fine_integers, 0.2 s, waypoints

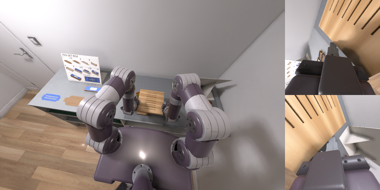R 419 -130 152, 78 5 -63, 61 -31 73, 0. L 424 125 152, 76 -5 -65, -63 -30 -72, 0. Base. Camera 13 10 869, 54 8 -84, 15 -99 0
41873,-12996,15231,19842,14785,9984,0,42353,12471,15235,-19950,15046,-9657,0,0,0,0

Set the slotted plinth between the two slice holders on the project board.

41991,-12274,15487,19785,14951,10366,0,42429,11690,15492,-19902,15236,-10036,28,-2,-244,-2
